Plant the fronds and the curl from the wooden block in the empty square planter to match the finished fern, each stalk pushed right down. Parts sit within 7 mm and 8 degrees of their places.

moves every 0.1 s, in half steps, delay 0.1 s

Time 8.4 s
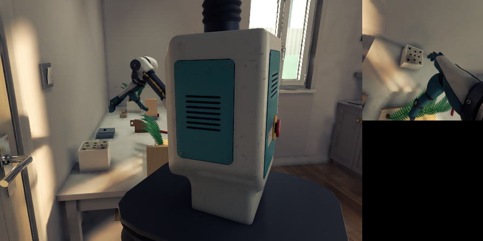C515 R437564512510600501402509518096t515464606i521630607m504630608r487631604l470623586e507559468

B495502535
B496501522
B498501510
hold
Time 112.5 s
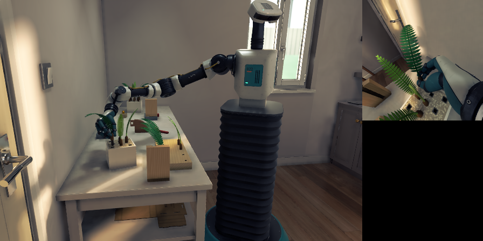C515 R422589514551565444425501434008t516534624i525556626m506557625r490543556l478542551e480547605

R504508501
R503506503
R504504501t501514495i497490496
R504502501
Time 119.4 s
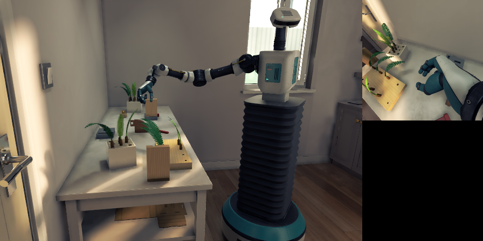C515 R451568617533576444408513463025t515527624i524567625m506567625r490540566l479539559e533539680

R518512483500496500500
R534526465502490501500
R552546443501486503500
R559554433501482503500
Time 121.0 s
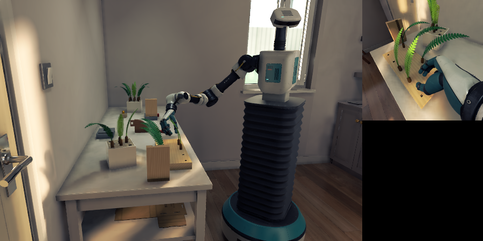C515 R491606575540580455422503437025t515527624i524567625m506567625r490540566l479539559e552574666

R511502493499500502500
hold
hold
hold
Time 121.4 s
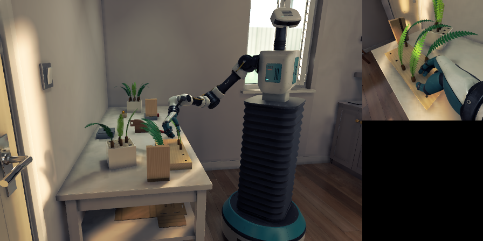C515 R493608574539580455422503437025t515527624i524567625m506567625r490540566l479539559e553575665

hold
R502498501
R501498503
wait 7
R508500488
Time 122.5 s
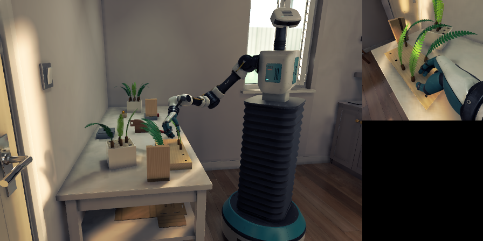C515 R493608574539580455422503437025t515527624i524567625m506567625r490540566l479539559e553575666

R516504478501500498500
R519514473
R519520474
R517522480
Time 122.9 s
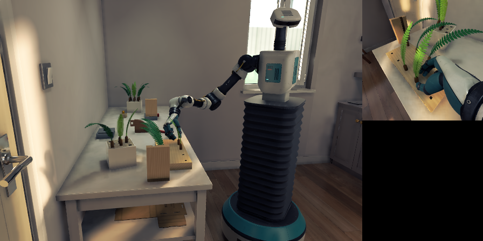C515 R495611570540580455422504437025t515527624i524567625m506567625r490540566l479539559e555578661

R515518486
R511512493
R508504496
R505500497
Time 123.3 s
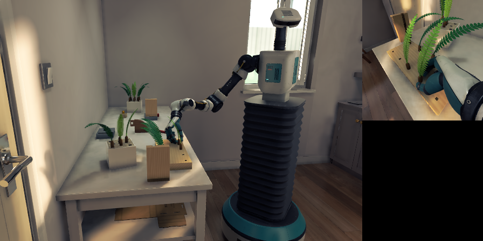C515 R497614568540580455422504437025t515527624i524567625m506567625r490540566l479539559e557580658

hold
hold
Rt500505500i500496500m500496500
hold
Rt500505500i500496500m500496500
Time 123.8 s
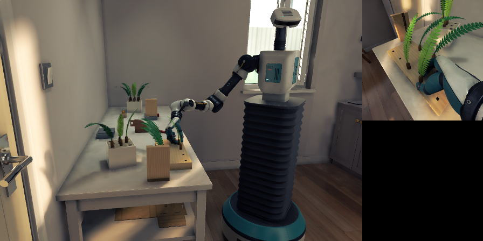C515 R497614567540580455422504437021t515529624i524565625m506565625r490540566l479539559e558580658

Rt500504500i500496500m500495500
Rt500504500i500496500
Rt500504500i500496500m500495500
Rt500500499i500496500m500495500
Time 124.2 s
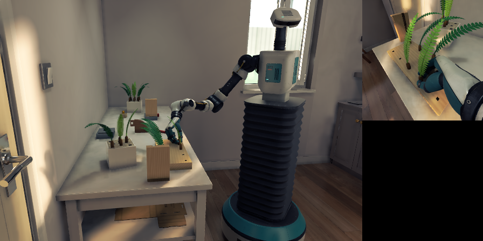C515 R497614567540580455422504437011t515534625i524560625m506560625r490540566l479539559e558580658

Rt500499500i500496500m501500500
Ri500495500m500501499
Ri500495500
Rt501507498i499499499m500496499
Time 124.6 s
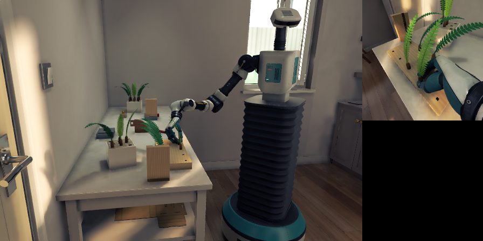C515 R497614567540580455422504437011t515532625i524556626m506559625r490540566l479539559e558580658

Rt501512496i498498498m500494498r500500497l500501498
Rt501510497m500495499l501500497
Ri499496498r500500497l501501497
Rt501509497i499495498m499495498r500500497l501501497
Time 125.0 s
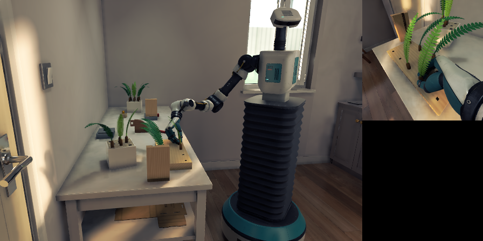C515 R497614567540580455422504437008t515534624i523557625m507558625r490540563l479539557e558580658

Rr500500497
Rr500500497l500500498
Rr500501497l500500498
R502492501
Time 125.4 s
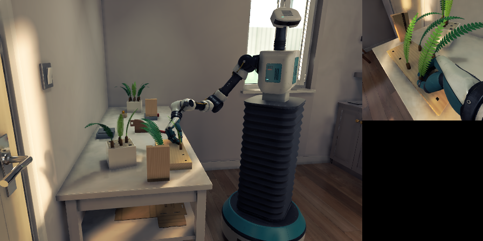C515 R497614567540580455422503437008t515534624i523557625m506557625r490540560l479540554e558580658

R502484501r500501498l500501498
R502472501
R503462499
R503456499t500509498r500501499l500501499
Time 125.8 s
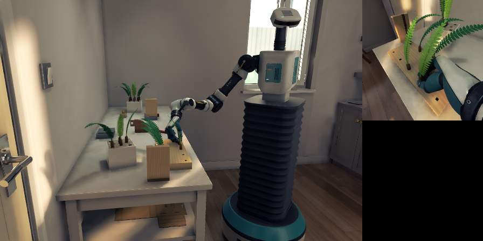C515 R497611567540580455422503437008t515534624i523557625m506557625r490541557l478541552e557579659

R502456501
R502462501
R504472501r499501499
R503482499
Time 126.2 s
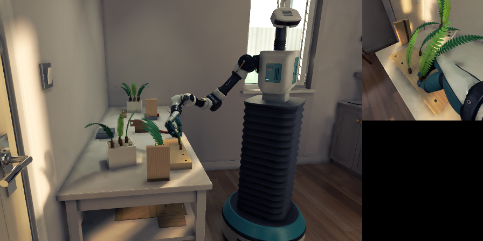C515 R497604567540580455422504437008t515534624i523557625m506557625r490542557l478542551e555577660

R502490501
hold
hold
R490482512
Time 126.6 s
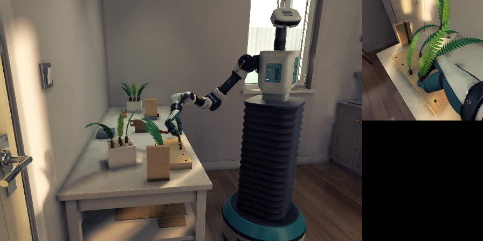C515 R497603567540580455422504437008t515534624i523557625m506557625r489543556l478542551e555577660

R473470525502502501500
R450462545506506502500
R435464559506508502500
R426464567505508504500
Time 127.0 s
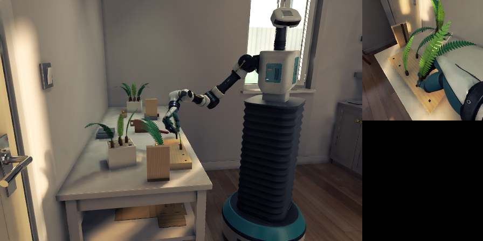C515 R491599573538581456421504439008t515534624i523557625m506557625r489543556l478542551e549571665

R425464571505508504500
R427462571505508504500
R428460574503510503500
R432456575503510503500
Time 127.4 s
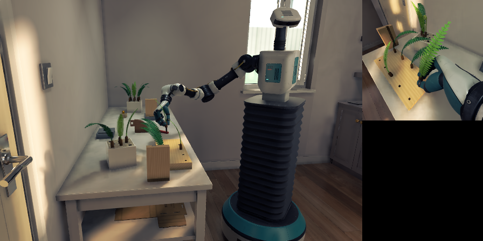C515 R476592586535583456418505444008t515534624i523557625m506557625r489543556l478542551e542560672

R436456576503508503500
R437454579501508504500
R441454580501508504500t500509497i500496499m500495498
R444454583499508504500
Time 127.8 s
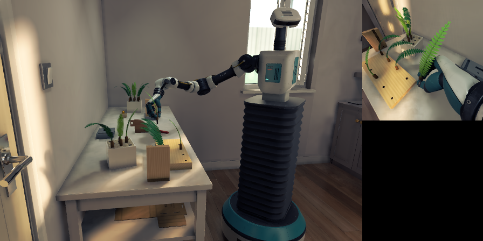C515 R462585601530584455414504449008t515534624i523557625m506557625r489543556l478542551e537550679

R447454582499506504500
R456462572499506502500
R467468559499504502500
R483480534
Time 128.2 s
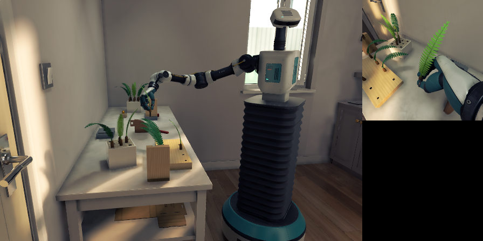C515 R452577616527584454412502452007t515535624i524556625m506557625r489543556l478542551e535541682

hold
R504496501
hold
hold
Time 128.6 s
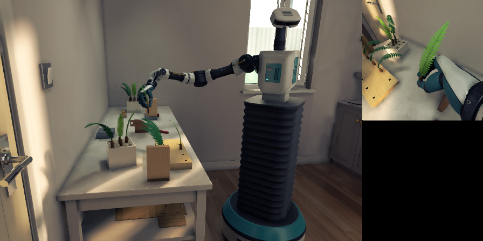C515 R450576618526584453412501453007t515535624i524556625m506557625r489543556l478542551e535540682

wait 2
B504498502
B511496507
B520493512
B528490517
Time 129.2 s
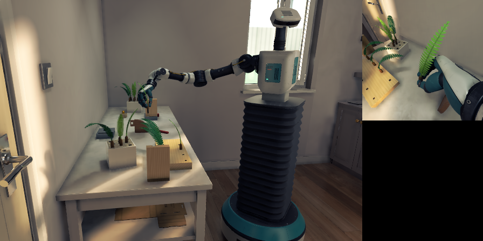C515 R449575615527584453413501452007t515535624i524556625m506557625r489543556l478542551e530541677

B535487521
B540485525
B545484528
Rt500508498m500494498 B548483530
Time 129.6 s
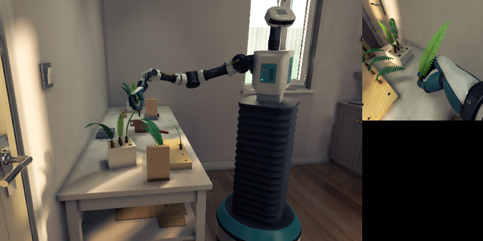C515 R436576592530584455416501446007t515535624i524556625m506557625r489543556l478542551e513541659

B550482530
B550482531
B549483530
B546484528
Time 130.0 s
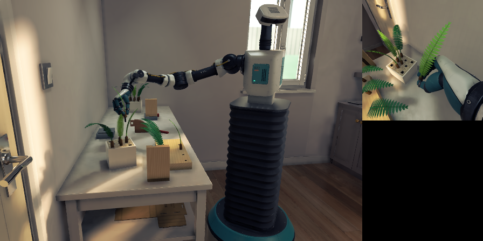C515 R422576561534584458421502439008t515534624i524556625m506557625r489543556l478542551e493540634

B542485526
B537487523
B531489519
B523492514
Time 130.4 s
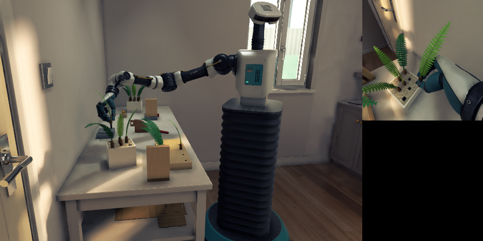C515 R413576533537584461426502433008t515534624i524556625m506557625r489543556l478542551e479540614

B515494510
B507497505
hold
hold
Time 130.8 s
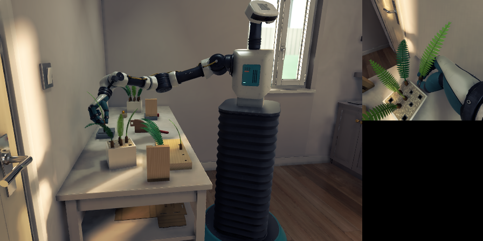C515 R411576524538584462428502431008t515534624i524556625m506557625r489543556l478542551e475540609

hold
Rt501509497i499497499m500494496
hold
hold
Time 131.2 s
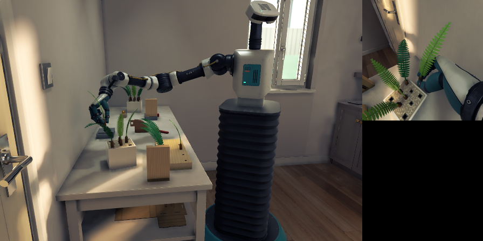C515 R411576525538584462427501431008t515534624i524556625m507557625r489543556l478542551e476541608

hold
hold
R515512505500494500500
R523528507501488503500
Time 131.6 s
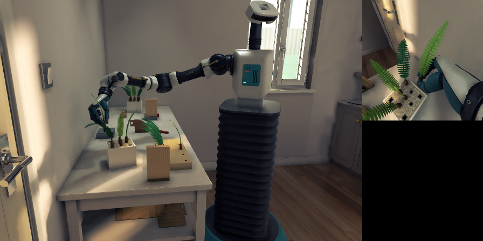C515 R411576525538584462427501431008t515534624i524556625m507557624r489543556l478542551e476541608

R529540509501482503500
R526538510499482502500
R520528509500488500500
R513516504500492500500
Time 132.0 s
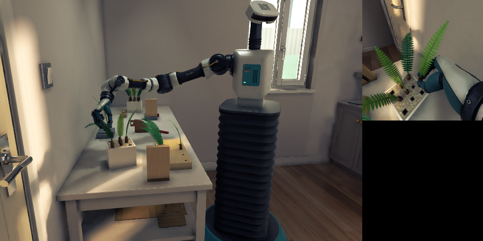C515 R415584527541585466435501424008t515534624i524556625m507557624r489543556l478542551e476542610

R508504502
hold
hold
R504496501
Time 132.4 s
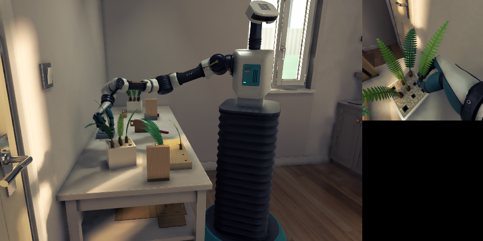C515 R416586527542585467437501422008t515534624i524556625m507557624r489543556l478542551e477543609

hold
hold
hold
R506496500
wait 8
R511496497499502502500
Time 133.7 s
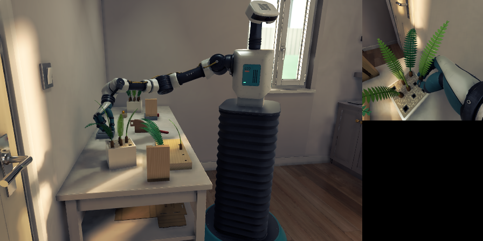C515 R416586527542585467437501422008t515534624i524556625m507557624r489543556l478542551e477543609

R519498492
R525502487499504502500
R523506486497504501500
R518510491
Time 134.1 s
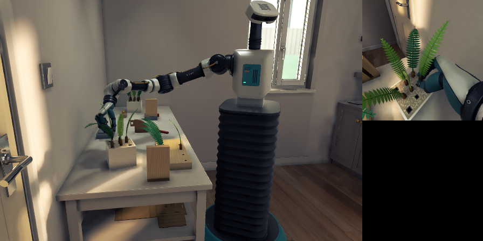C515 R420587524540585466435500424008t515534624i524556625m507557624r489543556l478542551e477542613

R512510495
R507512498
R504512501
R502510501
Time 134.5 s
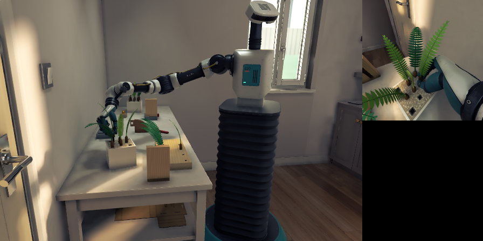C515 R421590524540585465435500424008t515534624i524556625m507557624r489543556l478542551e478544613

R504508501
R504506501
R504506501
hold
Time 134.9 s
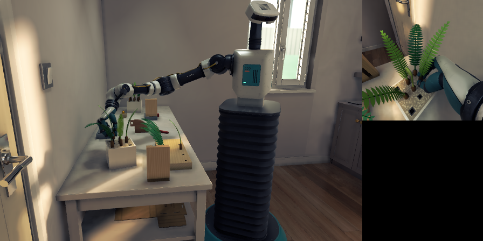C515 R421592524540585465435500424008t515534624i524556625m507557624r489543556l478542551e478545612

hold
hold
R504504501
R504514501
R504520501
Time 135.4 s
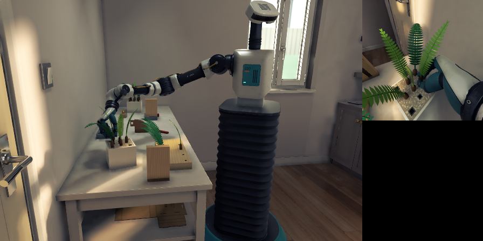C515 R421593524540585465435500424008t515534624i524556625m507557624r489543556l478542551e478547611

R502520501502500501500
R502514501
R504510501
R504506501
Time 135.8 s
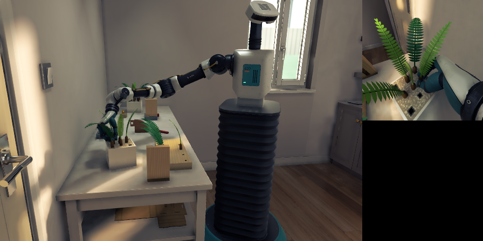C515 R421597524540585466435500424008t515534624i524556625m507557624r489543556l478542551e479549610

hold
hold
R504496501t501511497m499492497
Rt501512497i499496499
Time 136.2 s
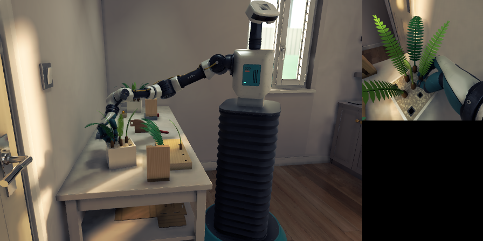C515 R421598524540585466435500424008t515534624i524556625m507557624r489543556l478542551e479549609

Rt501513496i499495498m499491496
Rt500508498i499497499m499493497
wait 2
Rt500504499i500499500m500497499
Rt500501500i501500500m501500500
Rt500498500i500502500m500502500
Rt500496500i500504500m500504500
Rt500492500i500509500m500508500r500499502l500499501
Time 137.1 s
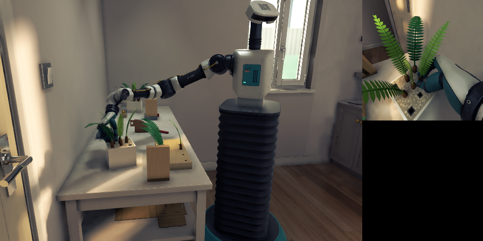C515 R421598524540585466435500424012t515532624i524559625m506559625r489543556l478542551e479549610

Rt500494500i500508500m500508500r501497503l500500503
Rt500497500r500498506l500499504
Rr500499504
R501490503r500500503l501497504
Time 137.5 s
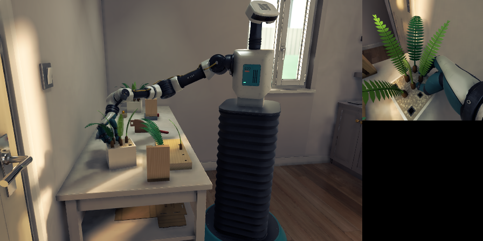C515 R421598524540585466435500424026t515526624i524567625m506567625r490540561l478541555e479549610

R496482505r500500502l501498503
R493470510r500500502l501499503
R487460515r500500502
R481450521502500501500r500500502l500500502
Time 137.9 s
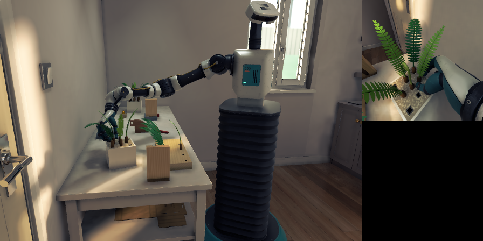C515 R419594525540585466435500424026t515526624i524567625m506567625r490540564l479539559e478546611

R470444528504504501500r500500502
R464450535510510501500
R461464538518516502500
R466480533525522502500
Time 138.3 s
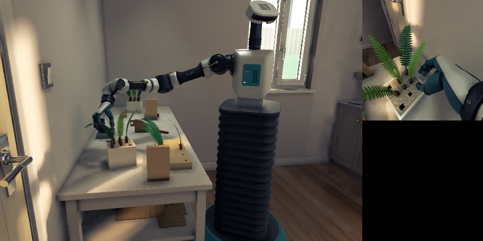C515 R412585531538588470431504428026t515526624i524567625m506567625r490540566l478539560e476541611

R478492524526526504500
R488500519525528506500
R496504518521530507500
R502508520518532510500
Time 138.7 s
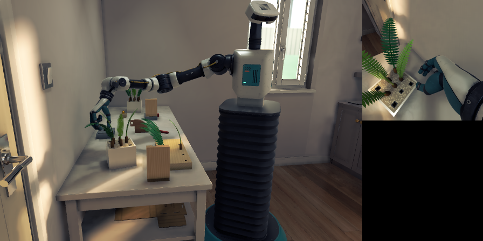C515 R408586535530593478419513443026t515526624i524567625m506567625r490540566l478539560e476541611

R511514518515532511500
R519516514513530512500
R525516508507524511500
R524510503504518508500
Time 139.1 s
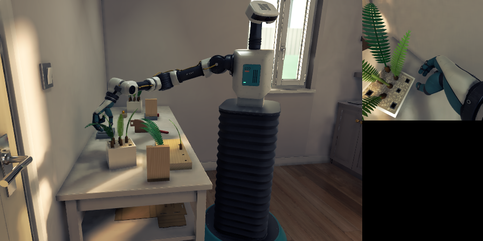C515 R409589538519596481409510461026t515526624i524567625m506567625r490540566l478539560e477538619

R516504501
hold
hold
B500500499
B496497490
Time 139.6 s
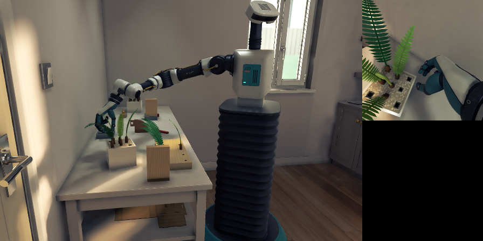C515 R411590538517597481407510465026t515526624i524567625m506567625r490540566l478539560e477537621

B490493473
B483488455
R503496511 B478486443
B476484439
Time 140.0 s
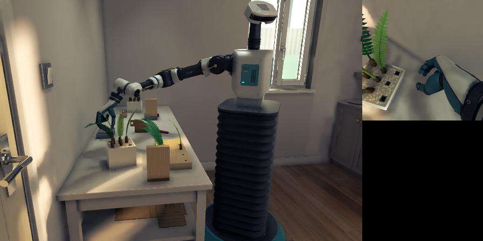C515 R406591561515597480404510473026t515526625i524567625m506567625r490540566l478539560e480536642

B477485440
B481487449
B487492466
B494496485
